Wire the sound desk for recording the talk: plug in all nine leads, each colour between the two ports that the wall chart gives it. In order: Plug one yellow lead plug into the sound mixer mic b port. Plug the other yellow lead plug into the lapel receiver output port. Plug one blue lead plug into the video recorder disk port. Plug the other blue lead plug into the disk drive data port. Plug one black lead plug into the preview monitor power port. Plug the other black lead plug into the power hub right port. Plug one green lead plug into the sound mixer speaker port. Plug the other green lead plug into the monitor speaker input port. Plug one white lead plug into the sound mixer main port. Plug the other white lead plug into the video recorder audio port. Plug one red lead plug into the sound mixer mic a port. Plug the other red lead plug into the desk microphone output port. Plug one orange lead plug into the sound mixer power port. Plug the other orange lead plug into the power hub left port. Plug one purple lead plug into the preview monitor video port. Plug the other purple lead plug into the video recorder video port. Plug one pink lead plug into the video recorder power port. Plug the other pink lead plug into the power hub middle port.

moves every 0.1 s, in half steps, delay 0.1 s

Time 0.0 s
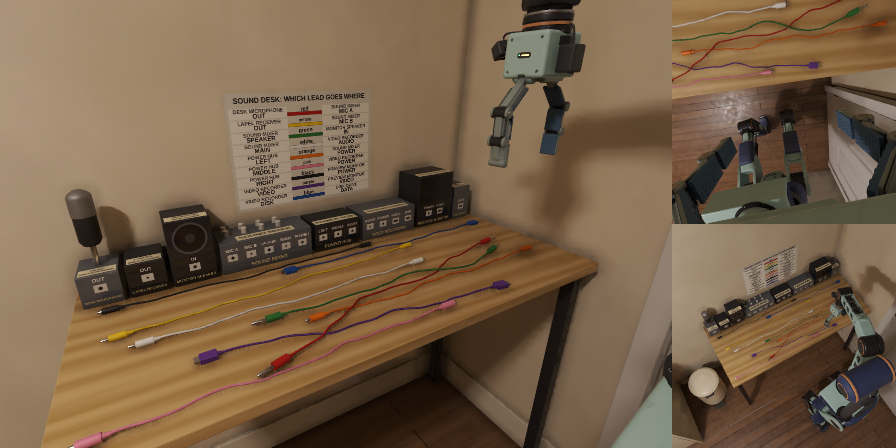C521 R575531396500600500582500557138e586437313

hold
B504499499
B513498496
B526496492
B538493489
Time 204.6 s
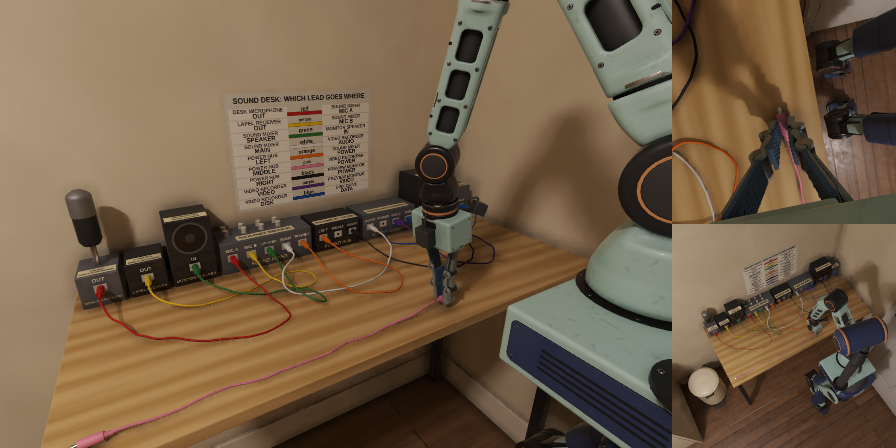C521 R552598414514599509556500417012e562448379

R488450559500466500500
R489464563500464500500
R488480565500464500500
R488490565502466501500e518508531
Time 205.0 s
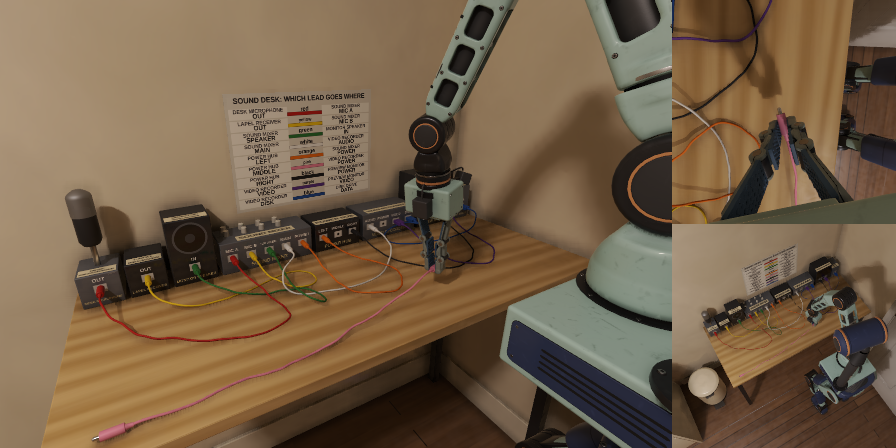C521 R550589428512599512576499435012e569446381

R487494567502464501500
R487496567500464500500
R487498567500464500500
R487498567501464503500
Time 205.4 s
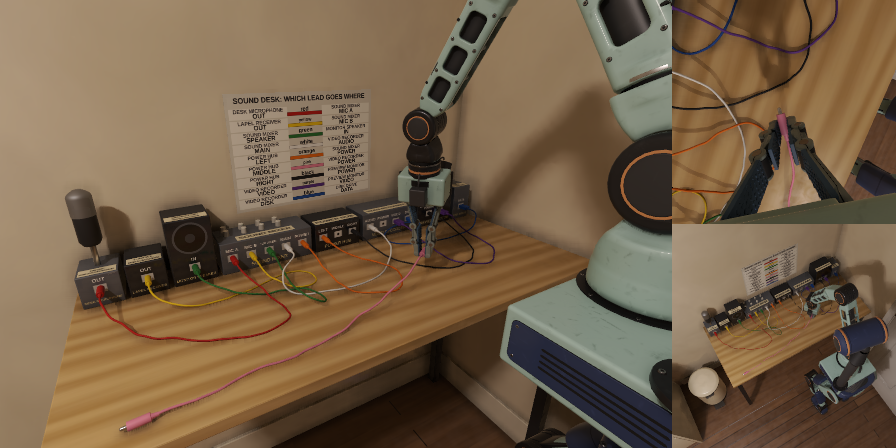C521 R547588442508599515591499458012e573450389

R487496567501464503500
R487496567502466501500
R487498567502466501500
R487498567502464501500
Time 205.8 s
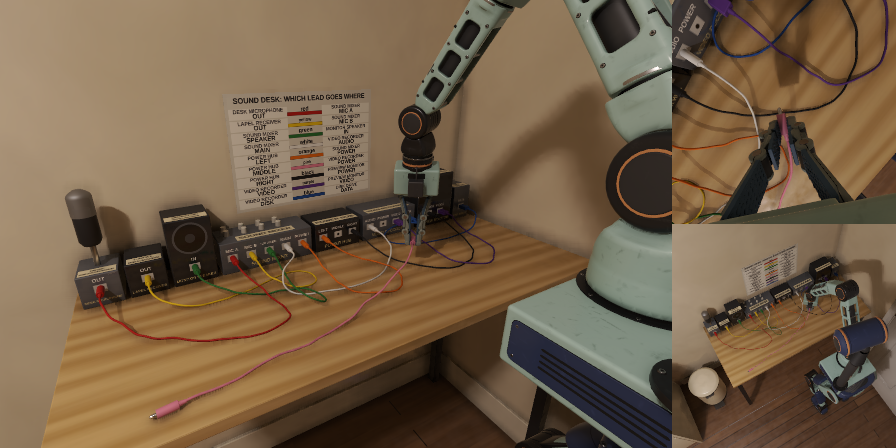C521 R544588457503599516599499483012e576454398

R487496567502464501500
R487496567500464500500
R487498567499464502500
R488498565501464503500
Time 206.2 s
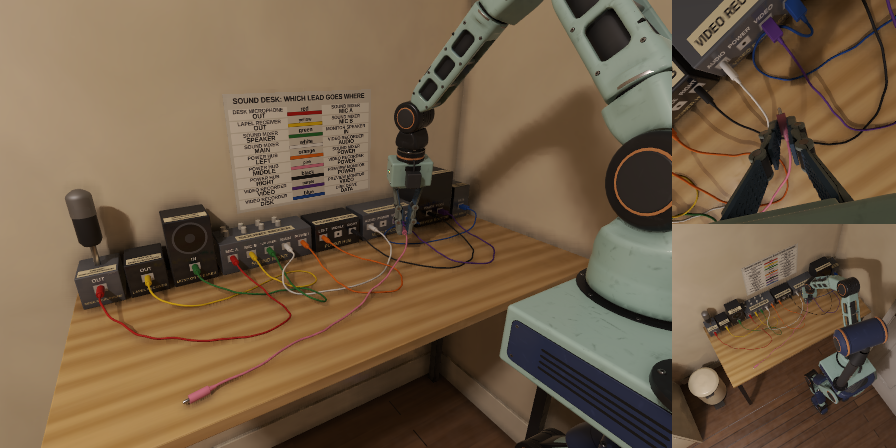C521 R542587472499599516599499511012e581461407

R488498565502464501500
R487502563502466501500
R489514555502470501500
R492524546502474501500
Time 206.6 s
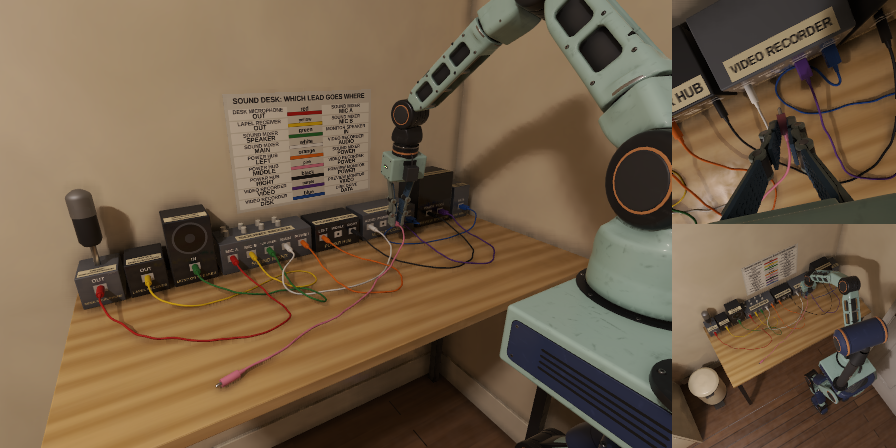C521 R539588486494599515593500536012e584469416

R493532537501480503500e512544535
R493534529502486501500e508540530
R496522520
R496508511
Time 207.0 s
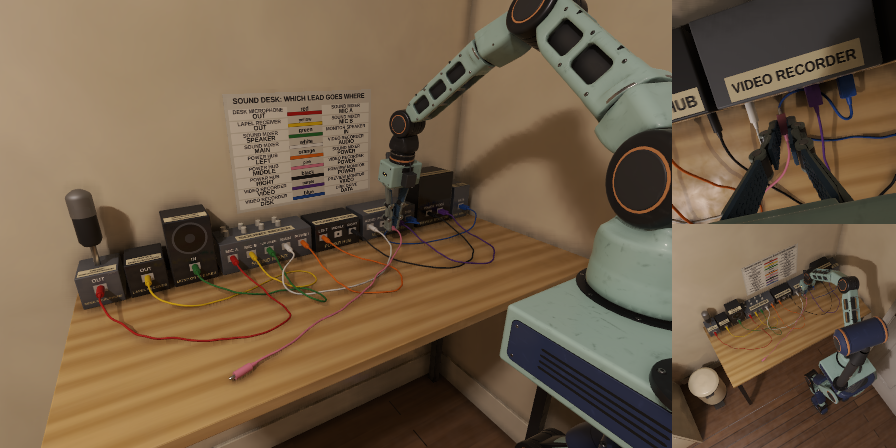C521 R538594492493599515589500546012e586478422

R498502506
hold
hold
hold
R501502509500498500500
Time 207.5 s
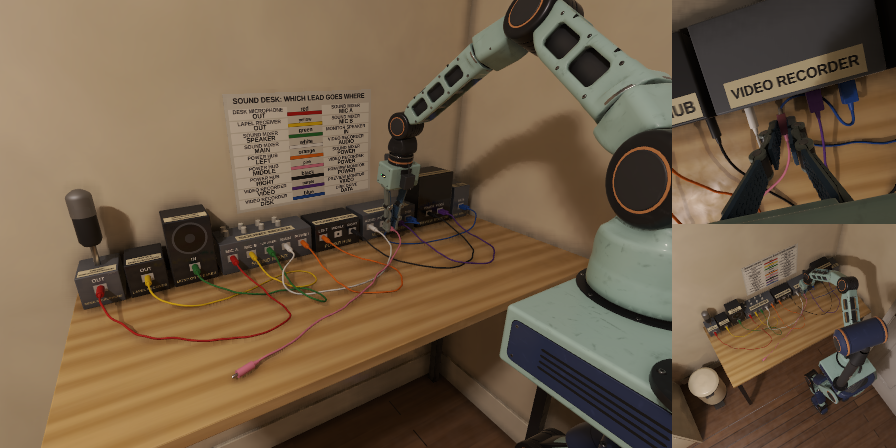C521 R538595493492599515589500546012e585478422

R500504519499496502500
R498504520
R493500517
R490498513
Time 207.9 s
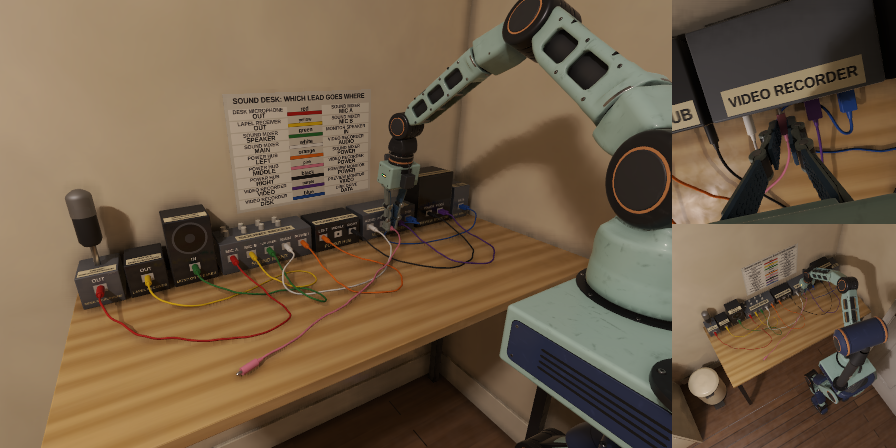C521 R538595496492599514588501548012e586481424

R490500518
R489498522502500501500
R486498525
hold
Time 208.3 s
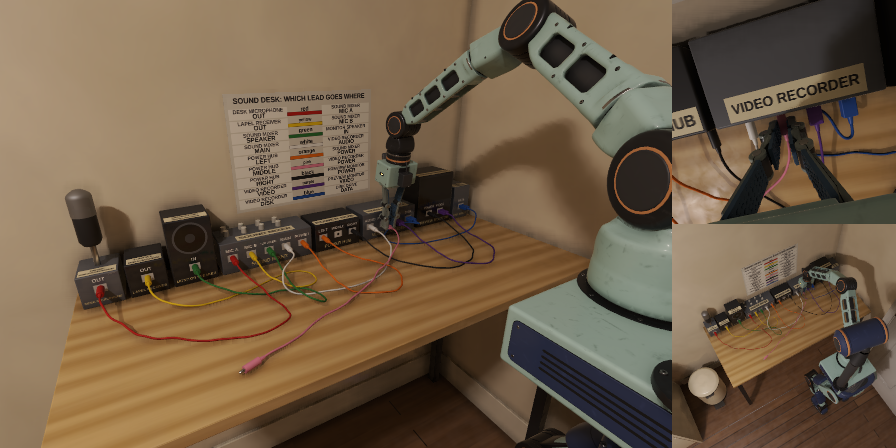C521 R536595498492599513588500548012e584484425

hold
R498502506
R503502497
R504502495
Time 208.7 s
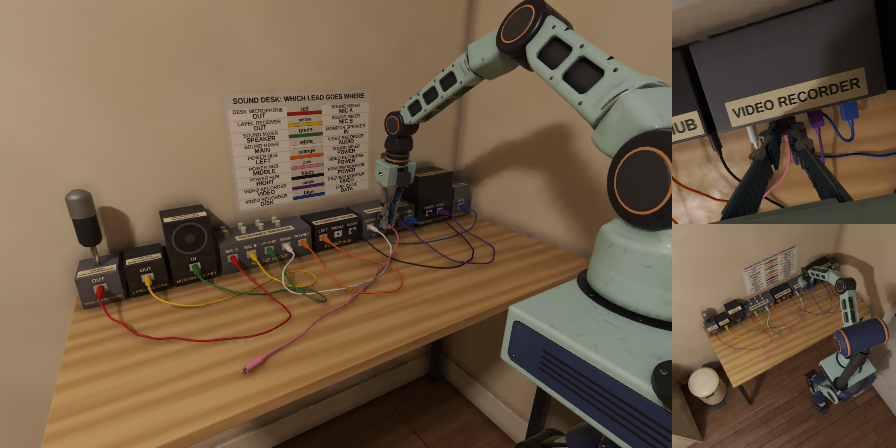C521 R536595498492599514588500548012e585482425

R502502494
hold
hold
R501502496498500499510
R501498498
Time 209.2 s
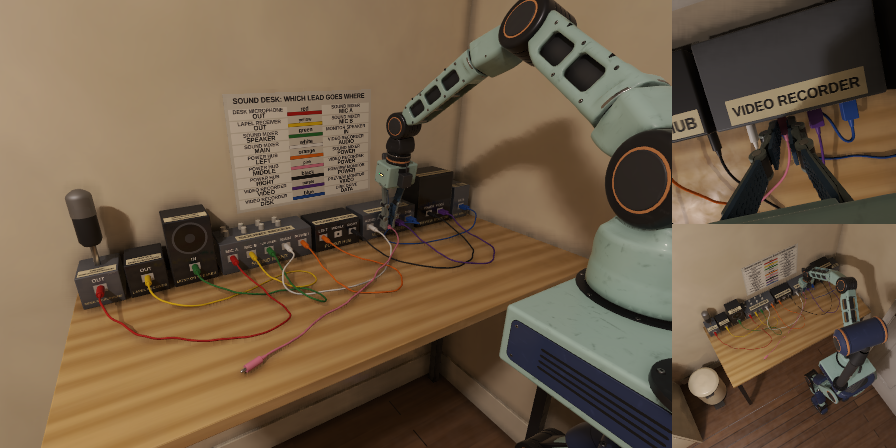C521 R536595498491598516588500548012e585482424

R504480493
R505460485500498500504
R493452462500488500500
R475456440500478500500
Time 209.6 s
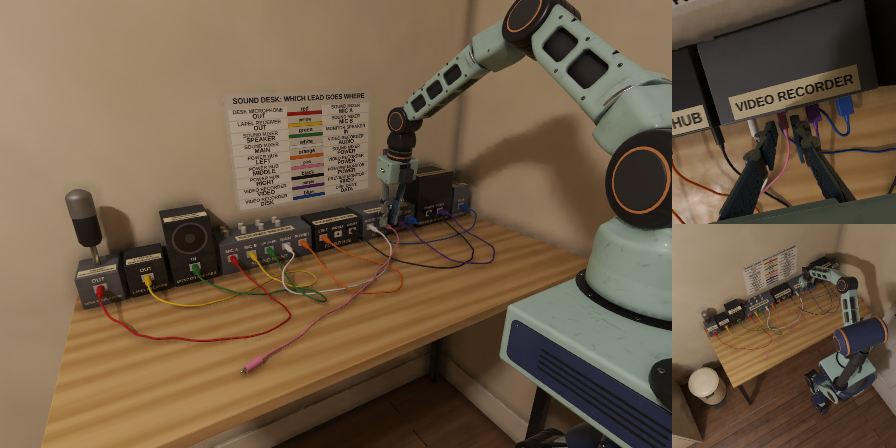C521 R537590495491598515587500549023e586476421

R460472427500470500500
R451490422498466499500
R448498419498464499500
R445498416498462499500
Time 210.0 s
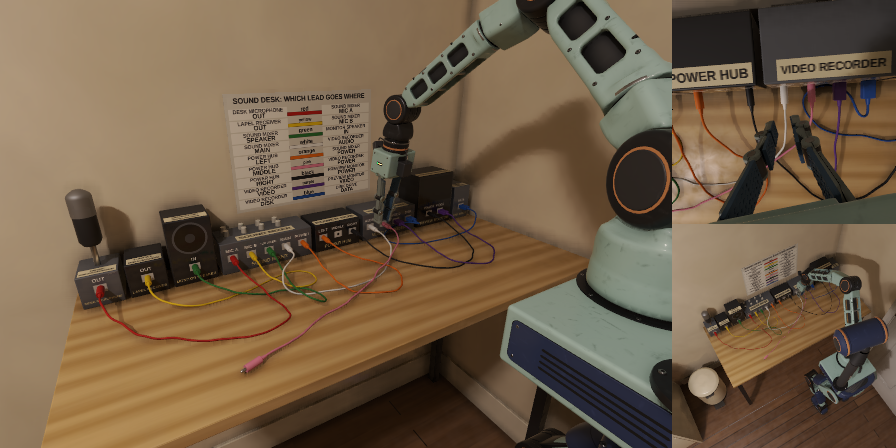C521 R528585479488598513573500568023e586468415

R447498416500462500500e495486488
R448500419500462500500
R448502417498462499500
R447500414497464501500
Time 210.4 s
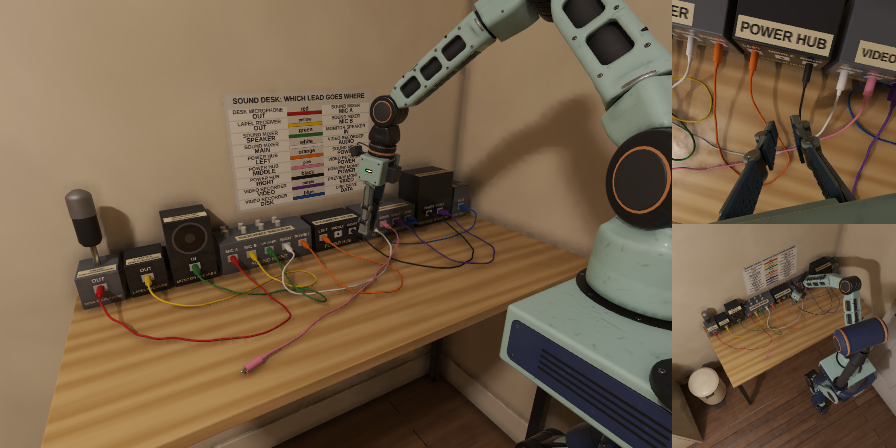C521 R516584461485598509551499586023e583465412

R450500413499464502500
R452502414500462500500
R449502415498462499500
R450502413498462499500
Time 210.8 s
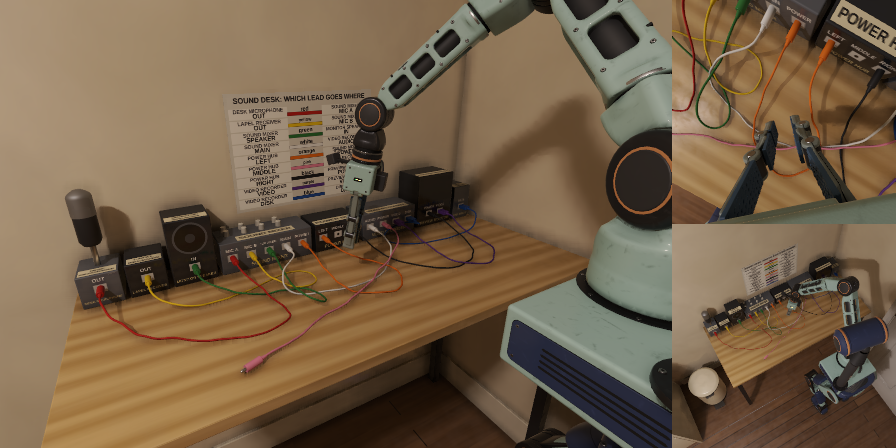C521 R505585442483598505524499597023e579463409

R452502412500464500500
R450502411499464502500e475506499
R450502411497462501500
R450502413498462499500
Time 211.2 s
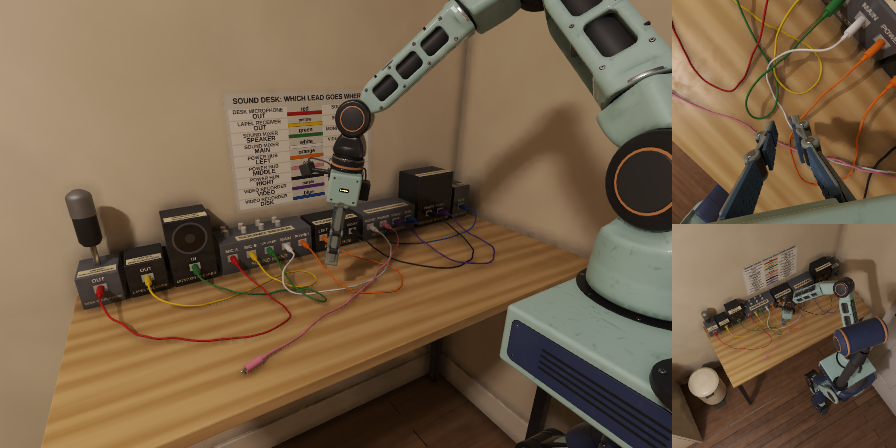C521 R494585423483598499496500600023e573463408

R450502413500464500500
R450502411500462500500
R452502412499462502500
R450502411499464502500
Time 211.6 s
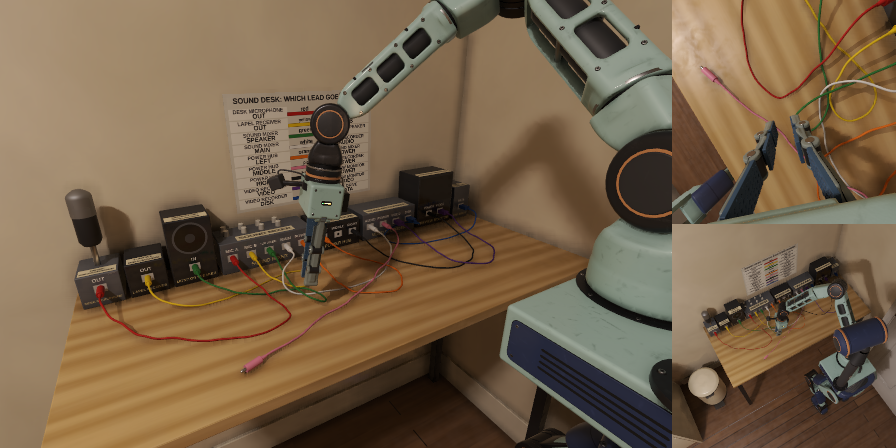C521 R482586403484599495467500595023e563465406

R452502414498464499500
R452502414498462499500e452528500
R451502416499464502500e451528495
R452502418499466502500e449526488
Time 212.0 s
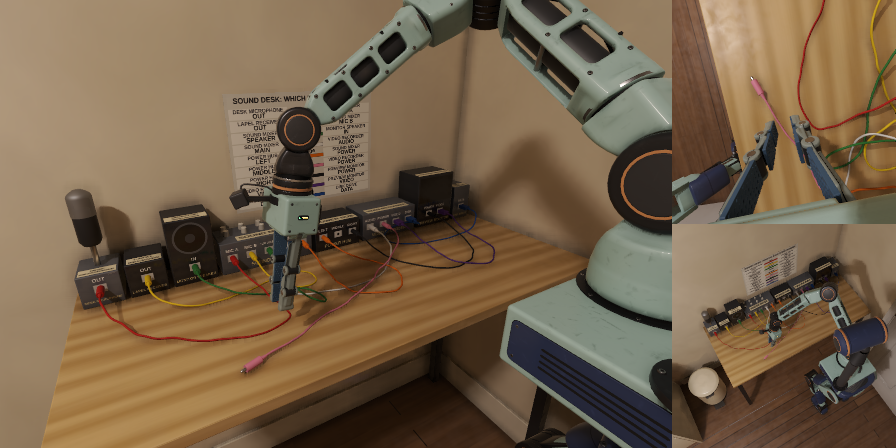C521 R471586384486598490442501582023e552471405

R464502434500472500500e457522489
R474500450500480500500
R484500470499488502500
R492500485499494502500
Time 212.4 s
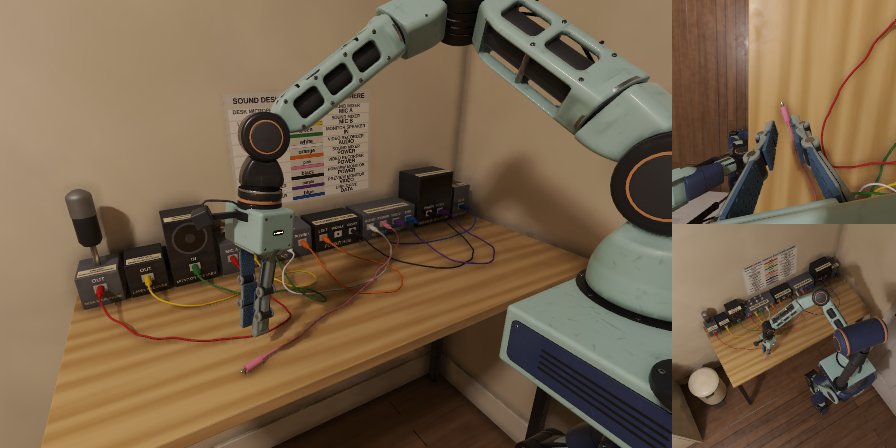C521 R464586371488599488428500569023e545474402

R497500495
hold
hold
hold
